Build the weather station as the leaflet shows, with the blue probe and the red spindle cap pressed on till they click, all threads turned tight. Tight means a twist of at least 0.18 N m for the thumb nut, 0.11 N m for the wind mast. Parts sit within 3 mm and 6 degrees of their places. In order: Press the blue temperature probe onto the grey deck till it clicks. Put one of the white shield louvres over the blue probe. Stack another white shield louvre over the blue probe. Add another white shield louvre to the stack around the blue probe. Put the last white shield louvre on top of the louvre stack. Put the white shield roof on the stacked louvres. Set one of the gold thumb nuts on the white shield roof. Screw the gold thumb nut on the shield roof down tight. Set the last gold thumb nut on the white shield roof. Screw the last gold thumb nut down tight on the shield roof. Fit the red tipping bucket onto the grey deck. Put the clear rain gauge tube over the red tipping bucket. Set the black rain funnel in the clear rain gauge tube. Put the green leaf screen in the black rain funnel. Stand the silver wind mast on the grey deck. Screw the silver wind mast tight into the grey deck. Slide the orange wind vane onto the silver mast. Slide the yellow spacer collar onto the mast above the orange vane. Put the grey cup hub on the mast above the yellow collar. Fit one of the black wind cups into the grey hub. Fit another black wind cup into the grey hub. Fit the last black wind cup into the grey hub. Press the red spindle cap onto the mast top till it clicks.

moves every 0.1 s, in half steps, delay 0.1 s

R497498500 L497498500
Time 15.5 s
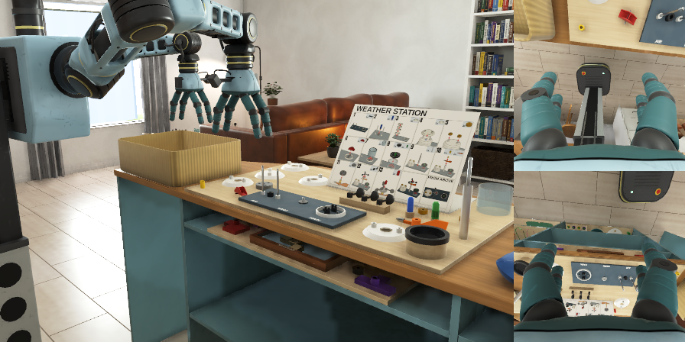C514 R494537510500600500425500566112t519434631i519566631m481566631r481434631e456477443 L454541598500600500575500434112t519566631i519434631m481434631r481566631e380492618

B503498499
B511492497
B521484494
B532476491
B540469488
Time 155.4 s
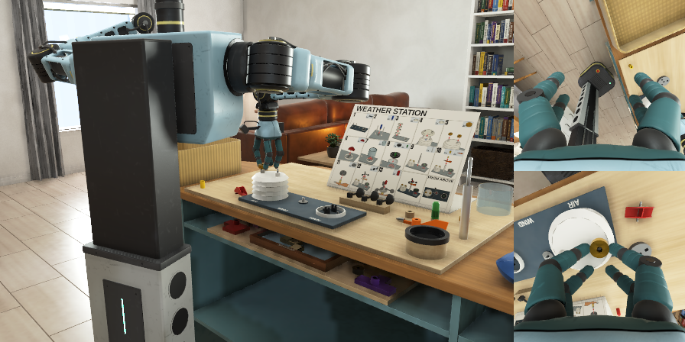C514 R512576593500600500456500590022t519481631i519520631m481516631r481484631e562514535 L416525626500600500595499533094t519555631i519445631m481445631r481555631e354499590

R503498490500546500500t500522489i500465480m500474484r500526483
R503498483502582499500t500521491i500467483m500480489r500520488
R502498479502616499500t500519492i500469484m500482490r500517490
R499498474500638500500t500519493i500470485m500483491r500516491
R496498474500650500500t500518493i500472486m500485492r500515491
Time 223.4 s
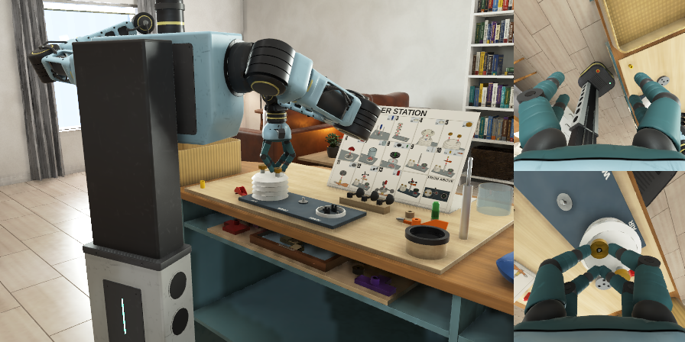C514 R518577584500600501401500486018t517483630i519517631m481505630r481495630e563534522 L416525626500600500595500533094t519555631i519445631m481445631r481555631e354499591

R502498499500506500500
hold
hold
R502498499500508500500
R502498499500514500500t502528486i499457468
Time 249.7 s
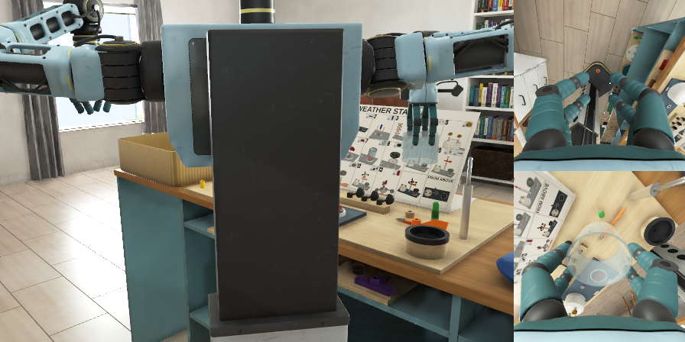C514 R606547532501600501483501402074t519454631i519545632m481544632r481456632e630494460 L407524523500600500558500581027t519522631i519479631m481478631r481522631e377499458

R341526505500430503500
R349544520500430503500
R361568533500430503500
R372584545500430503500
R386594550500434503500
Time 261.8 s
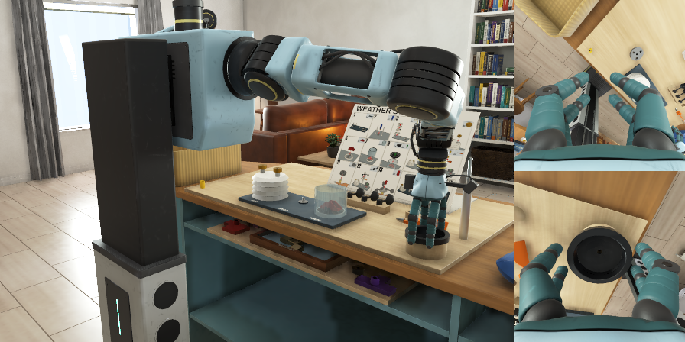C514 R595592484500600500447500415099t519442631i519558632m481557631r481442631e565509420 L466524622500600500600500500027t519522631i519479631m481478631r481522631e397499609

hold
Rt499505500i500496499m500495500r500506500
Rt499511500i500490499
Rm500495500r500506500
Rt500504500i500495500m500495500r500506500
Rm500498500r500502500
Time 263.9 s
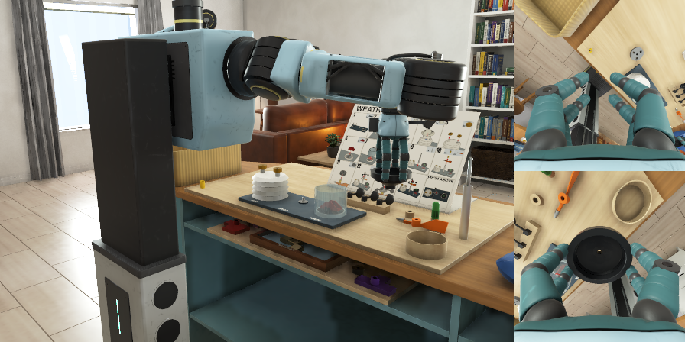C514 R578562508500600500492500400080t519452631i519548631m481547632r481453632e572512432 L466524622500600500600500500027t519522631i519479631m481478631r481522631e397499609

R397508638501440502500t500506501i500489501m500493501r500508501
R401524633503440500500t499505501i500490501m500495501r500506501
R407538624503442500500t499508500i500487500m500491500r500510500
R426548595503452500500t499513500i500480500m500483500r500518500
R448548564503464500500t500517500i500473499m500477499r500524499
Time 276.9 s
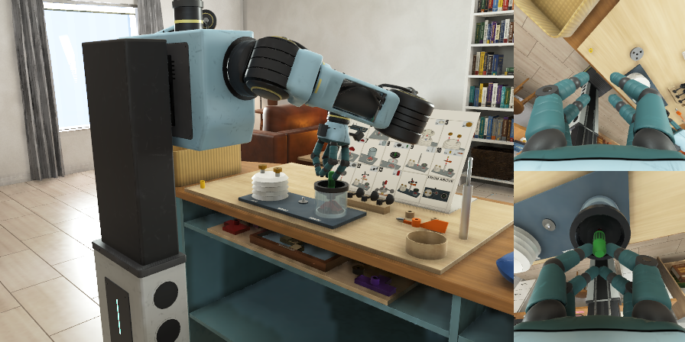C514 R549572541478597488546500411013t519486631i519515631m481506628r481493628e575527473 L466524622500600500600500500027t519522631i519479631m481478631r481522631e397499609

R499516496t500507498i500489496m500497499r500503499
R499516496t500506498i500490496
R500516497m500498499
R500514497t500506498r500502499
R499512498t500505498i500491497m500499499
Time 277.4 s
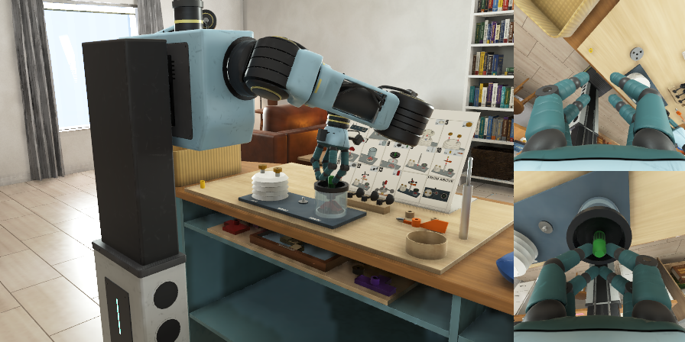C514 R549575541479597488547499411013t519486631i519515631m481506628r481492629e575528472 L466524622500600500600500500027t519522631i519479631m481478631r481522631e397499609

Rr500501499
hold
Rt500506498m500497499r500502499
Rt500507498i500488496m500496499r500505499
R500500497t500508497i500487495m500494498r500506498
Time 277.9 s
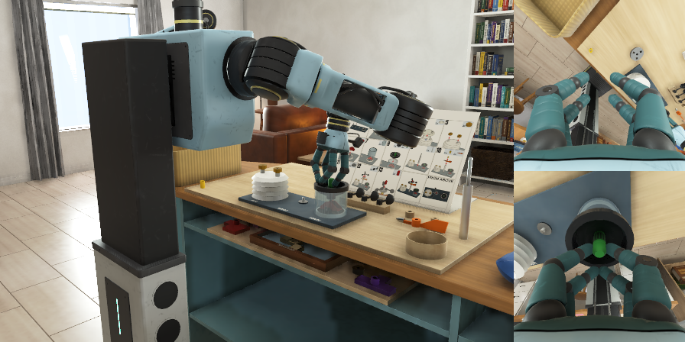C514 R549577541479597488546499411013t519486630i519515631m481506628r481492628e575529472 L466524622501600500600499500027t519522631i519479631m481478631r481522631e397499609

Rm500495498
Rt500504499i500494498m500498499r500502499
Rt500499500i500501500m500501500r500499500
Rt500498500i500502500m500502500r500497500
Rt500496500i500504500m500504500r500496500
Rt500490500i500509500m500513501r500489501
Rt500492500i500508500m500514502r500488502
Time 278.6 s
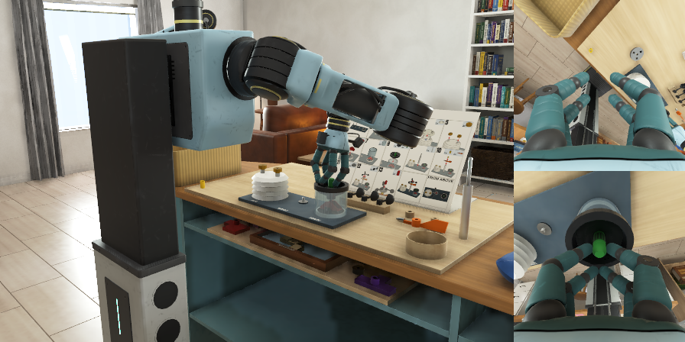C514 R549577541479597488546499411017t519484631i519517631m481507628r481491629e575529472 L466524622501600500600499500027t519522631i519479631m481478631r481522631e397499609

Ri500505500m500512502r500489502
Rm500508501r500493501
hold
hold
R505484494500502500500r500498501
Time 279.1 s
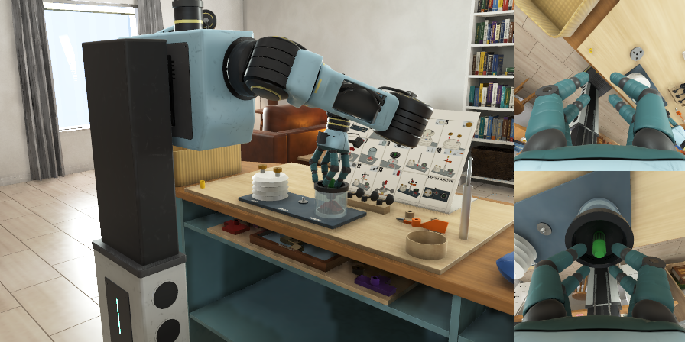C514 R549577541479597488546499411033t519475631i519524631m481523630r481477631e575529472 L466524622501600500600499500027t519522631i519479631m481478631r481522631e397499609

R516456488500504500500
R543436474502514496500r500499500
R578432454503524493500
R609438436505534489500
R628442425503540488500
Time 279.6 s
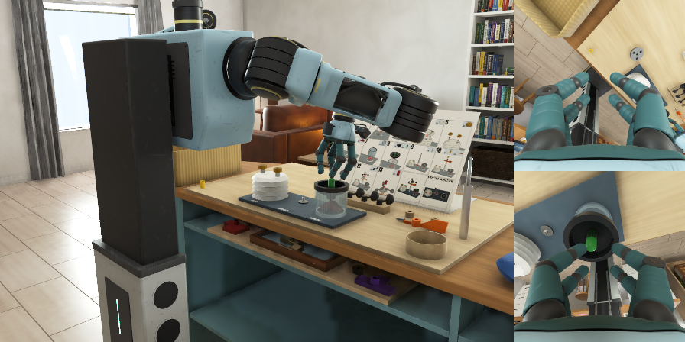C514 R554569538480598490541499409033t519475631i519524631m481524631r481476631e576525468 L466524622501600500600499500027t519522631i519479631m481478631r481522631e397499609

R636444422503544488500
R636446422502544486500
R636446422502544486500
R636446422500544486500
R638446421500544486500
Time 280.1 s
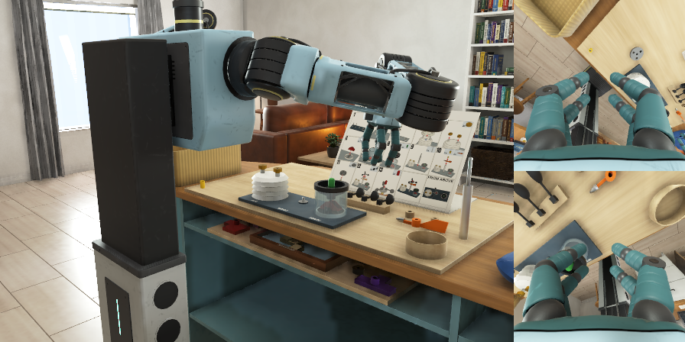C514 R578560526486599498517500401033t519475631i519524631m481524631r481476631e578517451 L466524622501600500600499500027t519522631i519479631m481478631r481522631e397499608

R639446423500544486500
R637450424500544486500
R633456424498540487500
R615472434496536488500
R587494450496528488500
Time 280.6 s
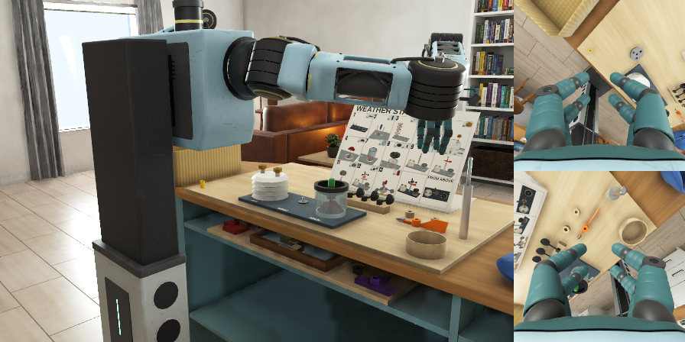C514 R608549510495600501484500401033t519475631i519524631m481524631r481476631e577511443 L466524622501600500600499500027t519522631i519479631m481478631r481522631e397499609

R556510468496520491500
hold
hold
R502502496500502497500
R499500498
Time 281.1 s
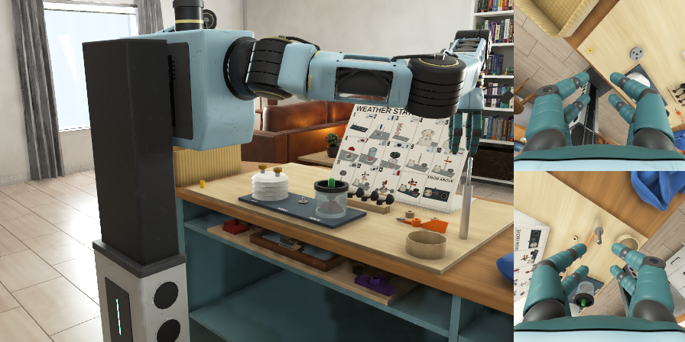C514 R620549504499600500471500404033t519475631i519524631m481524631r481476631e577511443 L466524622500600500600500500027t519522631i519479631m481478631r481522631e397499609

hold
hold
R497526500
R498554501
R500582500
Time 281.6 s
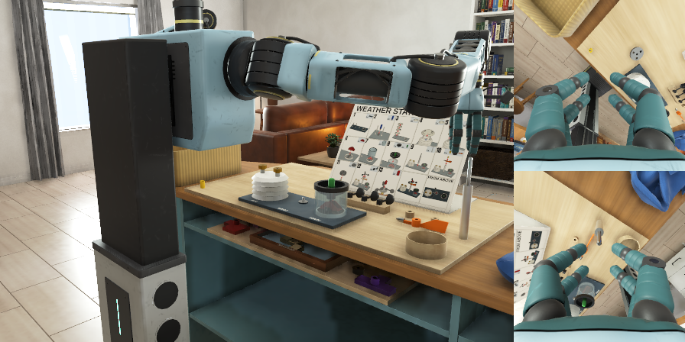C514 R620549504500600500471500404033t519475631i519524631m481524631r481476631e577511442 L466524622500600500600500500027t519522631i519479631m481478631r481522631e397499609

R499592498
R499586498
R498574497
R496560498
R496548498
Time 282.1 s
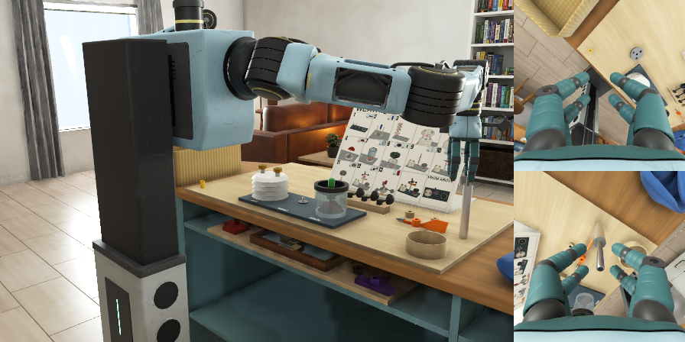C514 R620565504500600500471500404033t519475631i519524631m481524631r481476631e576515442 L466524622500600500600500500027t519522631i519479631m481478631r481522631e397499609

R497532500
hold
R499506498
hold
hold
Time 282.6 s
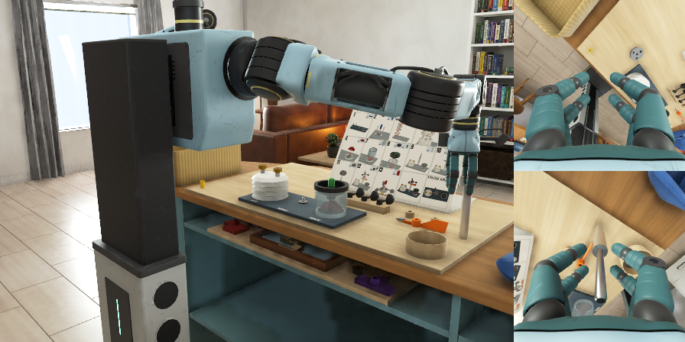C514 R620572504500600500471500404033t519475631i519524631m481524631r481476631e575517441 L466524622500600500600500500027t519522631i519479631m481478631r481522631e397499609

hold
hold
hold
R496498501
hold
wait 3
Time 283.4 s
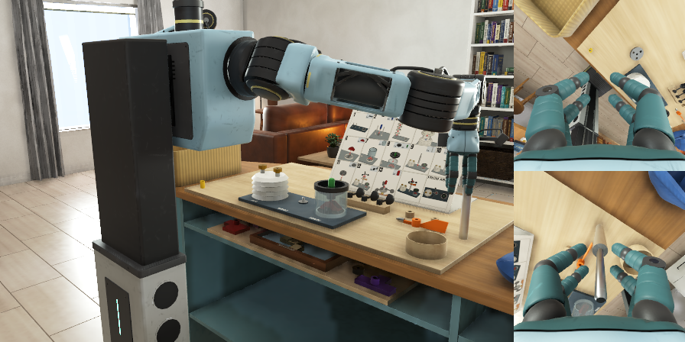C514 R620572504500600500471500404033t519475631i519524631m481524631r481476631e575517441 L466524622500600500600500500027t519522631i519479631m481478631r481522631e397499609

Rt500510500i500490500m500490500r500510500
Rt500507499i500488497m500490498r500511497
Rt500503500i500496500m500497500r500503500
Rt500504501i500496501m500497501r500504501
Rt500498501i500502501r500502501
Rt500501500i500499500m500498500r500502500
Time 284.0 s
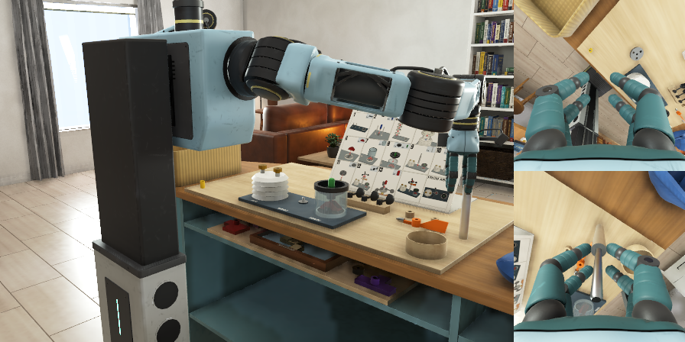C514 R620572504500600500471500404018t519483631i519517631m481517631r481484631e575517441 L466524622500600500600500500027t519522631i519479631m481478631r481522631e397499609

Rt500512494i500481491m500483492r500517492
Rt500524489i500466481m500469482r500531482
Rt500524488i500464478m500469480r500531480
Rt500522490i500467481m500478487r500522487
R497480500t500520491i500469483m500481489r500519489
R497448502t500519492i500471484m500482490r500518490
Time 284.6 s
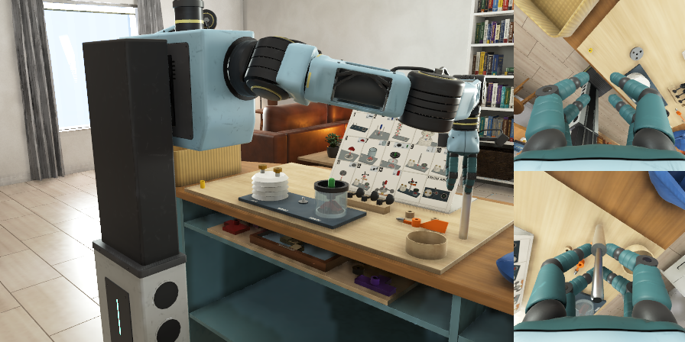C514 R620572504500600500471500404013t519485630i519514630m481505627r481495626e575517441 L466524622500600500600500500027t519522631i519479631m481478631r481522631e397499609

R492424523500480500500t500518492i500472485m500483490r500516490
R485418555500446500500t500517493i500473486m500484491r500515491e517478544
R474426587500412500500t500516493i500474487m500486492r500514492
R466438608500392500500t500515494i500475488
R455450616500382500500m500487493r500513493
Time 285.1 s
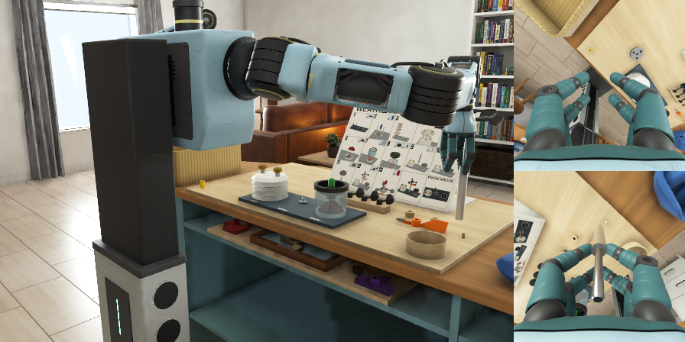C514 R618561511500600500492500400013t519485630i519515630m481505627r481495627e577514446 L466524622500600500600500500027t519522631i519479631m481478631r481522631e397499609

R442460615500378500500i500476488
R426470610500376500500
R411478603502376499500t500514495i500476489m500488494r500512494
R400486597502376499500i500477489
R393492594501376502500m500489494r500511494
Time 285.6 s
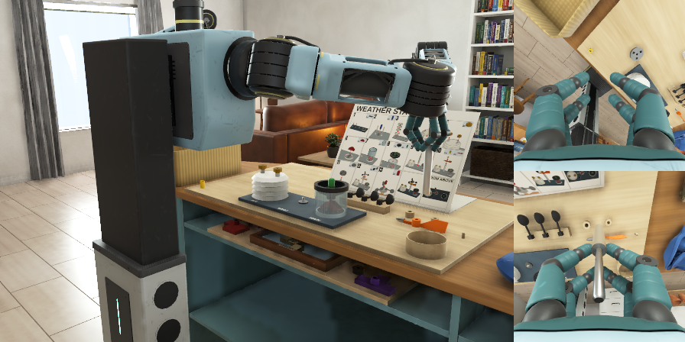C514 R607553533500600499567500426014t519485630i519515631m481506627r481495627e580512463 L466524622500600500600500500027t519522631i519479631m481478631r481522631e397499608

R390496591501376502500t500513495i500478490
R388498590501376502500i500479490m500490495r500509495
R386498589501376502500t500512495i500480491m500491495
R384498588501376502500m500492496r500508496
R382500582501376502500t500512496i500481492
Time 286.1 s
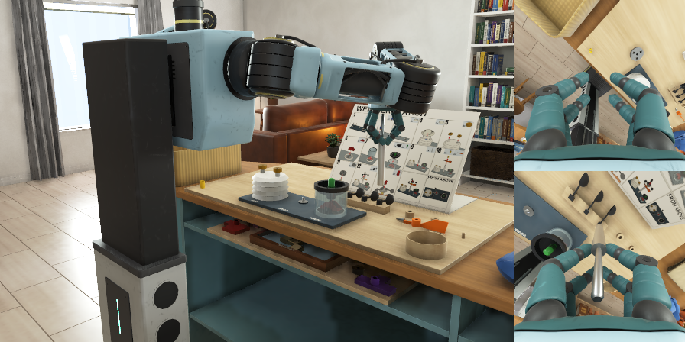C514 R586552551500600499600500501014t519485630i519515631m481506627r481494627e578513477 L466524622500600500600500500027t519522631i519479631m481478631r481522631e397499608

R379506572503376500500
R377514559503376500500t500511496
R375520543501376502500m500493497r500507497
R372526528501378502500t500510496i500482492r500506497
R371534516501382502500m500494497
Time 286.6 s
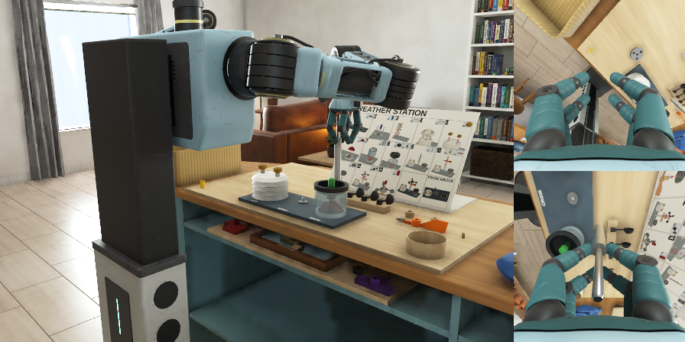C514 R562554565500600500566500575014t519485631i519515631m481506627r481494627e574513491 L466524622500600500600500500027t519522631i519479631m481478631r481522631e397499608

R387538507501400502500i500483493r500505497
R417540501501424502500m500495497
R449532497501452502500t500509497
hold
Rt500510496i500482492m500494497r500506497
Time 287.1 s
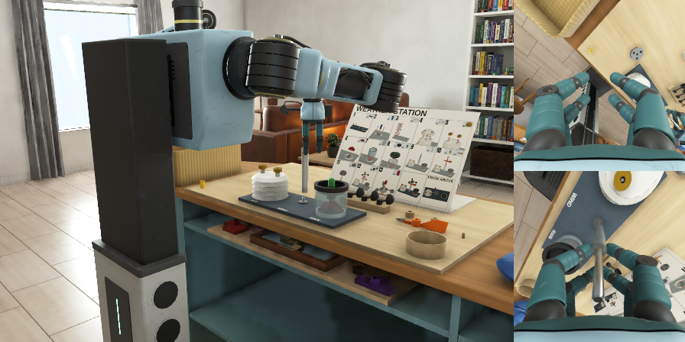C514 R542561568501600500508500600014t519485631i519515631m481506627r481494627e570515497 L466524622501600500600499500027t519522631i519479631m481478631r481522631e397499609

hold
hold
hold
hold
Rt500511496i500481492m500493497r500507497
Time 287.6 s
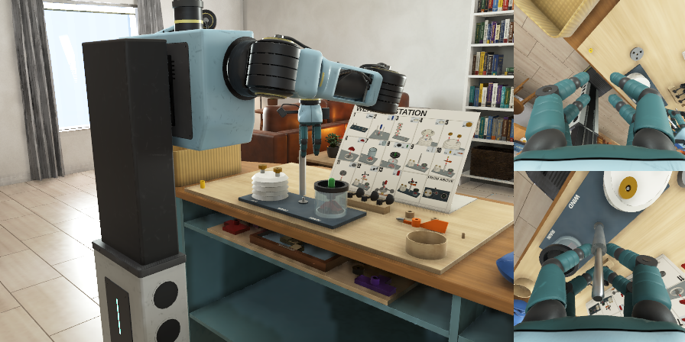C514 R541563568500600500504500600014t519485630i519515631m481506627r481494627e570516497 L466524622501600500600499500027t519522631i519479631m481478631r481522631e397499609

R502500496
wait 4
R502500496498500501500
R504502495
R504506495500500503500
R502510496
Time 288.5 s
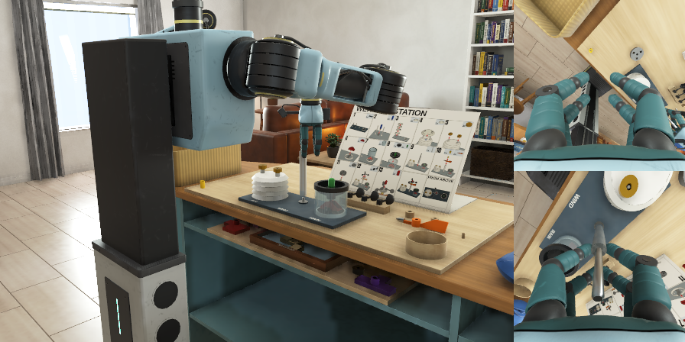C514 R541563567500600499504501600014t519485630i519515631m481506627r481494627e570516497 L466524622501600500600499500027t519522631i519479631m481478631r481522631e397499609

R501512494
R499512496
R499512496
R500510497
hold
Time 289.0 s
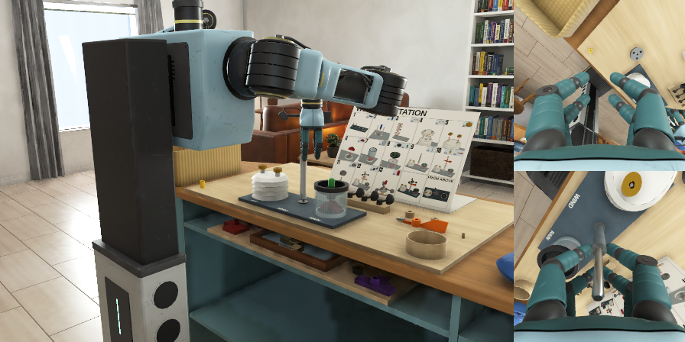C514 R541565567499600499504501600014t519485630i519515631m481506627r481494627e570517496 L466524622501600500600499500027t519522631i519479631m481478631r481522631e397499609

hold
R500500497
hold
Rt500510496i500482492m500494497r500506497
hold
R499500496500502500500
R500500493500518500500
R499500488500542500500t500511496i500481492m500493497r500507497
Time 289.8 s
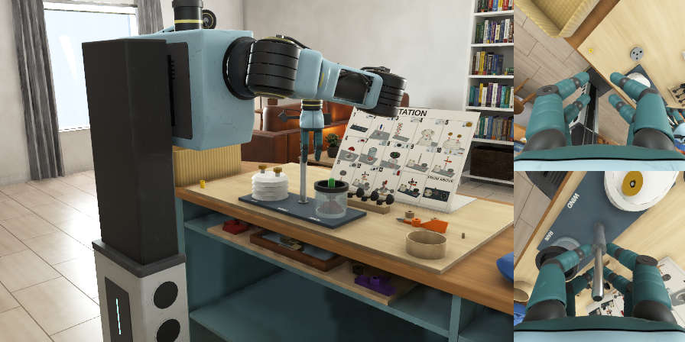C514 R541566567499600500504501600014t519485630i519515631m481506627r481494627e570518496 L466524622501600500600499500027t519522631i519479631m481478631r481522631e397499609

R497500482500580500500
R494500477500612500500e501522487
R489500474500636500500
R484500474500646500500
R479500478500652500500
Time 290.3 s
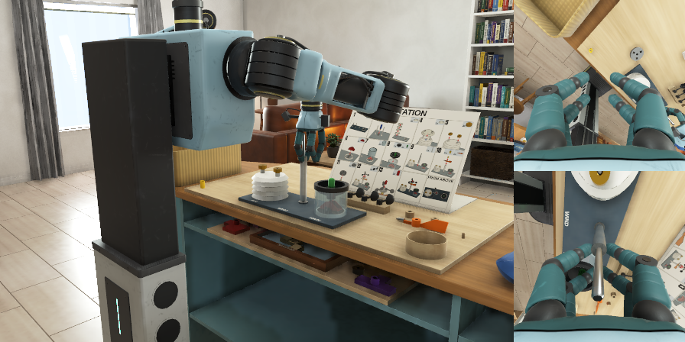C514 R541566565499600500554500584014t519485630i519515631m481506627r481494627e570520494 L466524622501600500600499500027t519522631i519479631m481478631r481522631e397499609

R476500483500652500500
R473500487500652500500e493514505
R473500493498652501500e493506510
R472500498498652501500e489508515
R474498504498652501500e490498520
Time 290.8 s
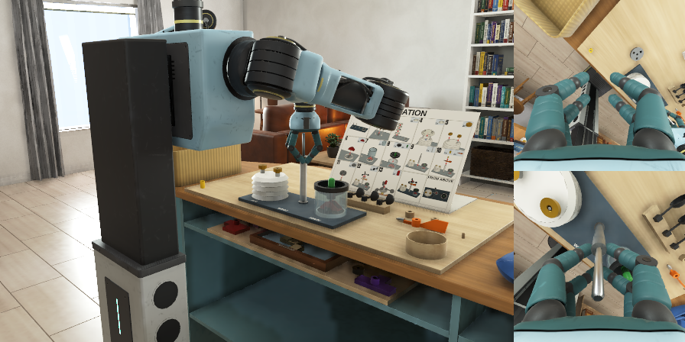C514 R536567562500600501599501488014t519485630i519515631m481506627r481494627e570524493 L466524622501600500600499500027t519522631i519479631m481478631r481522631e397499609

R475500510500652500500e489494523
R479500512500652500500t500510497i500482492m500494497r500506497e487494527
R483500517500654500500e484500526
R488500521500654500500e487492527
R492500523500654500500
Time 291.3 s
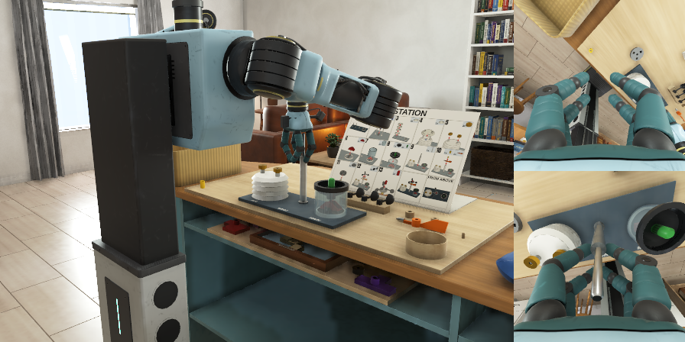C514 R532567565500600501541500409014t519484631i519514631m481506627r481494627e567523497 L466524622500600500600500500027t519522631i519479631m481478631r481522631e397499609

R499500523500652500500t500510496i500484493r500505497
R505500524500652500500t500509497m500495498r500505498
R511500522500652500500i500485494e488496518
R514500520500652500500t500510497i500484493e492492516
R519500516500652500500m500494497
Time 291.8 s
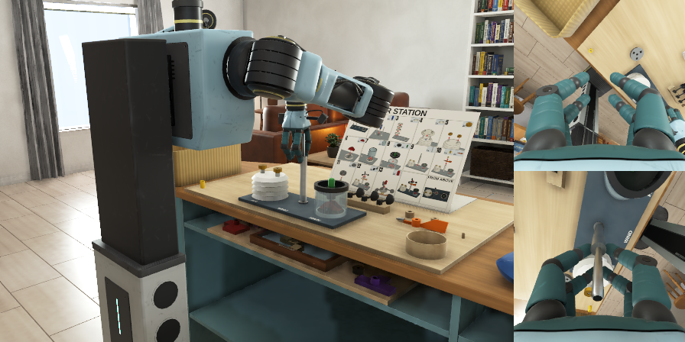C514 R532567570501600500443500418014t518484631i519514631m481506628r481494628e564523502 L466524622501600500600499500027t519522631i519479631m481478631r481522631e397499609

R523500511500652500500
R526500506500654500500
R527500500500654500500t500509497i500485494m500496498r500504498e504500495
R525500494500652500500e507498493
R526500489500652500500
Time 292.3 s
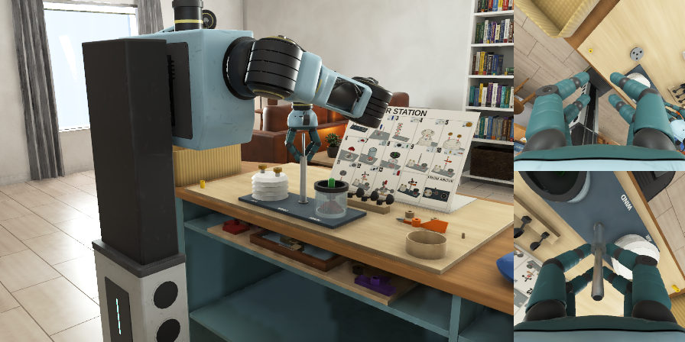C514 R536567572500600499400500507014t518484631i519514631m481506627r481494628e564523502 L466524622501600500600499500027t519522631i519479631m481478631r481522631e397499609

R524500485500644500500
R517500486500608500500
R507500490t501508497i500486494
Rm500497498r500503498
hold
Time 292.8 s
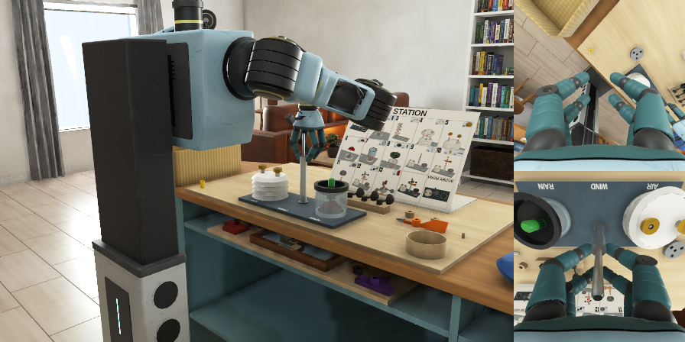C514 R540567571499600499432500574014t518484631i519515631m481506628r481494628e565524500 L466524622501600500600499500027t519522631i519479631m481478631r481522631e397499609

Ri499485494m500496498r500504498
Rt500510497i499484493m500494498r500506498
Rt500508497i500487494m500495498r500505498
Rt500503499i500496498m500499499r500501499
R498500497500494500500t500499500i500501500m500501500r500499500
R496500498500482500500t500497500i500503500m500503500r500497500
R494500502502462499500t500495500i500504500m500505500r500495500
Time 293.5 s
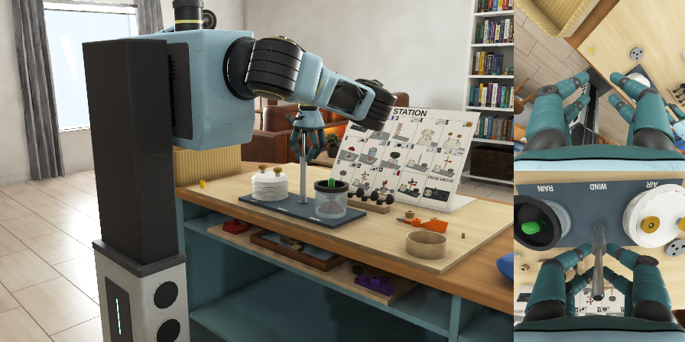C514 R540567571499600499432500574017t518483631i519516631m481508628r481493628e565525500 L466524622500600500600500500027t519522631i519479631m481478631r481522631e397499609

R490498503502424499500
R485498506502386499500t500499500i500503500m500506501r500494501
R479498505500360500500t500499500m500507502r500493502
R477498502500348500500i500502500m500507503r500492503
R475498496500342500500m500506502
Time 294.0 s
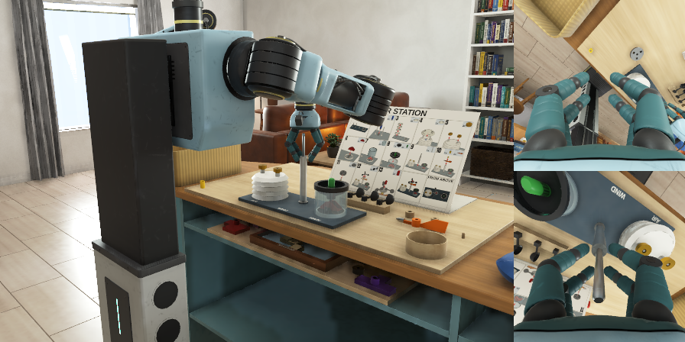C514 R537567572500600499402500521025t518479631i519520631m481515629r481485629e565522501 L466524622500600500600500500027t519522631i519479631m481478631r481522631e397499609

R474498491501340502500r500496501
R477498485501340502500m500503501r500497501
R479498481501340502500
R484498477500342500500
R489500474500340500500
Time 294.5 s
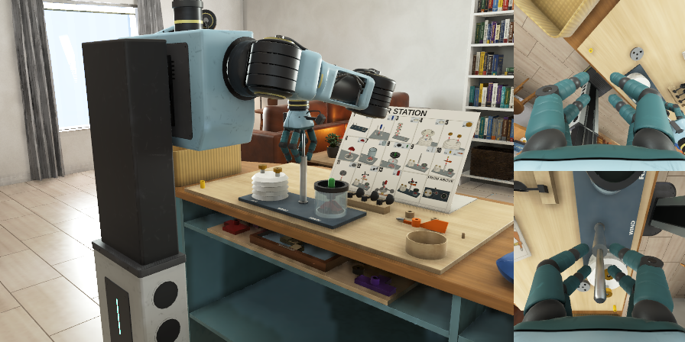C514 R533567571501600500428500431027t518478631i519521631m481520631r481480631e566519502 L466524622501600500600499500027t519522631i519479631m481478631r481522631e397499609

R495500472500340500500
R499498471501340502500
R503498470500340500500
R507498473500342500500
R513498476500340500500
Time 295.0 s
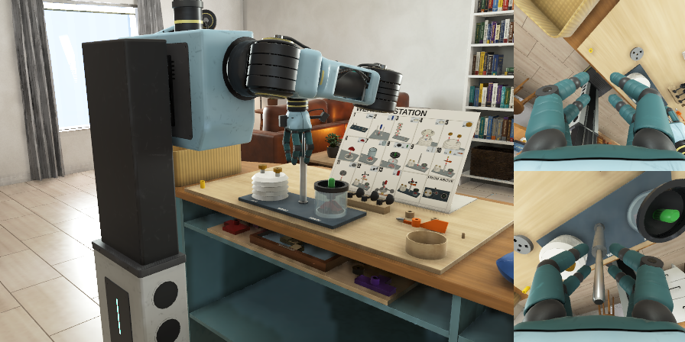C514 R532567566501600501537500407027t518478631i519521631m481521631r481479631e569516499 L466524622501600500600499500027t519522631i519479631m481478631r481522631e397499609

R518500480498340501500
R521500485498340501500
R523498488500340500500
R525498494500342500500
R525498497500340500500
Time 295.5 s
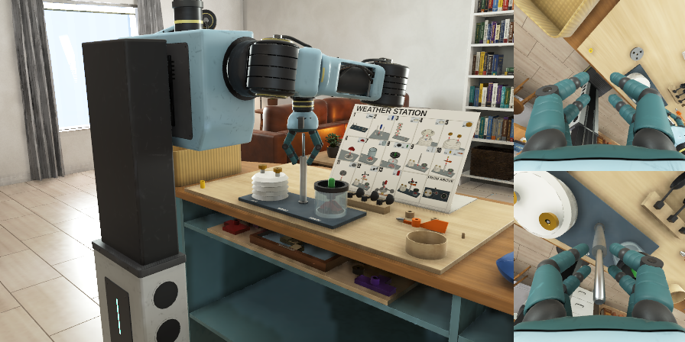C514 R536567563500600500599500489027t518478631i519521631m481521631r481479631e571513495 L466524622501600500600499500027t519522631i519479631m481478631r481522631e397499609

R525500504500340500500
R521498509500340500500
R518498514500340500500
R513498518500340500500
R508500519500340500500
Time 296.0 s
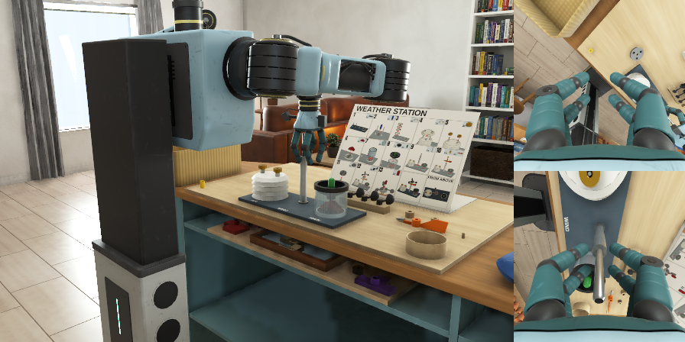C514 R540567565500600500557500582027t518478631i519521631m481521631r481479631e572511495 L466524622501600500600499500027t519522631i519479631m481478631r481522631e397499609

R504498519500348500500
R502498513502388499500
R500498507
hold
R499500498500492500500
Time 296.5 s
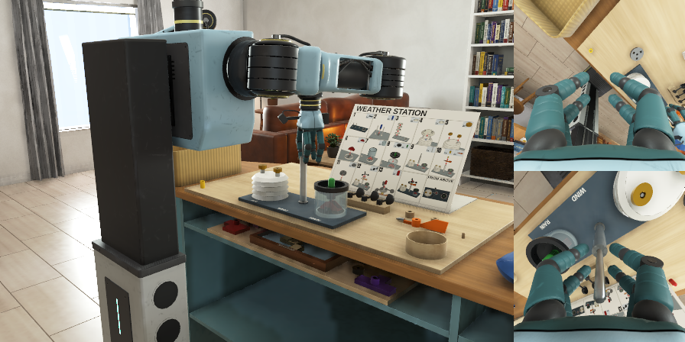C514 R541567568500600500481500598027t518478631i519521631m481521631r481479631e571509497 L466524622501600500600499500027t519522631i519479631m481478631r481522631e397499609

hold
hold
hold
Rt500504500i500495500m500495500r500505500
hold
Rt500504500m500495500r500505500
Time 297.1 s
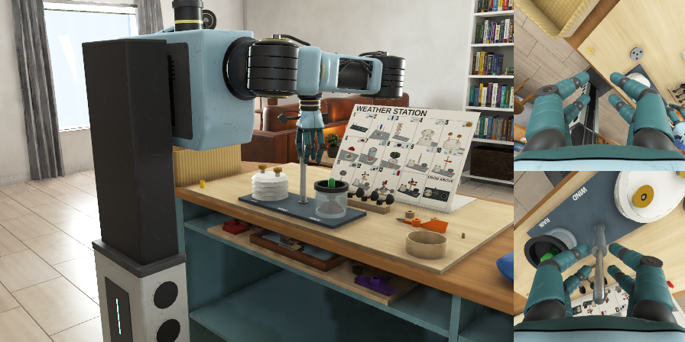C514 R541567568500600500479500598023t518480631i519519631m481519631r481481631e570509498 L466524622501600500600499500027t519522631i519479631m481478631r481522631e397499609

R500498497500502500500t500504500i500496500m500496500r500504500
R500498497500504500500t500502499i500495498m500496498r500505498
R499498496500508500500t500511495i500481492m500483492r500518492
R500498493500524500500t500519491i500470484m500472484r500528484
R501498487500546500500t500520491i500469483m500474485r500525485
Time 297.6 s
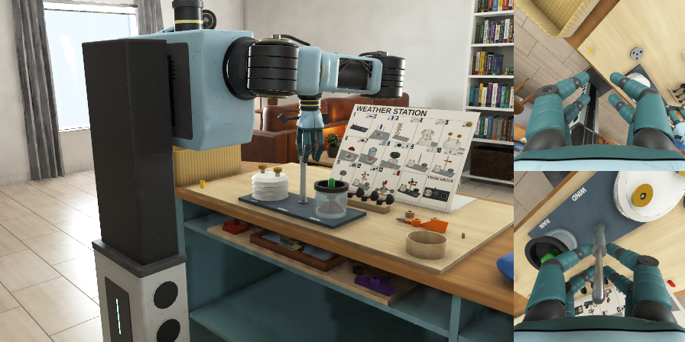C514 R541567568500600500482501598014t518485630i519515630m481507627r481494627e570509498 L466524622501600500600499500027t519522631i519479631m481478631r481522631e397499609

R500498483500582500500m500480488r500520488
R496498478500616500500t500518492i500471484m500481489r500519489
R494498475500640500500i500472485m500483490r500518490
R489498474500652500500t500517493i500473486m500483491r500517491
R484498477500656500500t500516493i500474486m500484491r500516491
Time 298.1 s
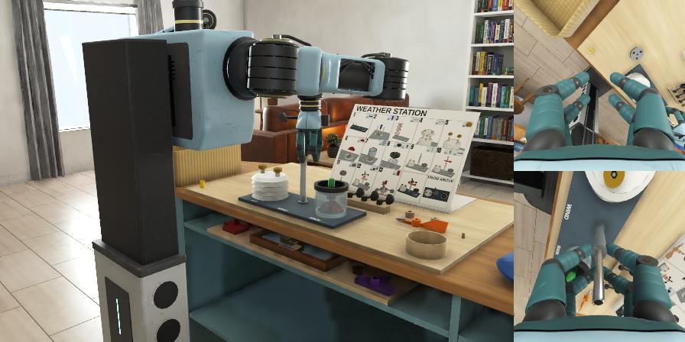C514 R540567565500600500545500589013t518485630i519515630m481505627r481495627e572510496 L466524622501600500600499500027t519522631i519479631m481478631r481522631e397499609

R479498481500658500500t500515494i500475488m500485492r500515492
R477498485500658500500r500514492
R475498489500658500500t500514494i500476488m500486492
R474498494500658500500i500476489m500487493r500513493
R474498501500658500500i500477489
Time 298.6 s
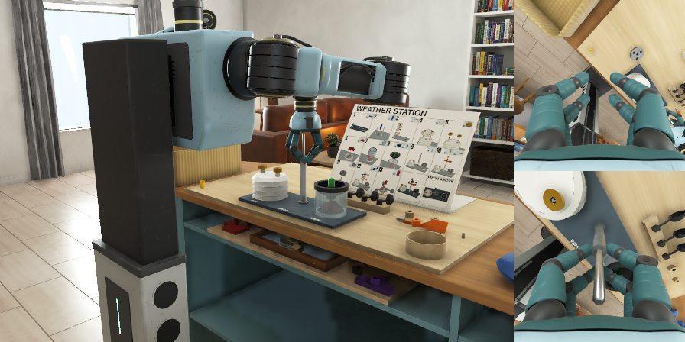C514 R537567563500600500600500504014t518485630i519515631m481506627r481495627e572512494 L466524622500600500600500500027t519522631i519479631m481478631r481522631e397499609

R475498506500658500500
R478498511500658500500t501513495m500487494r500512493
R480498514500658500500e484518522
R486498518500658500500e482520523
R491498521502658499500t500513495i500478490m500488494r500512494
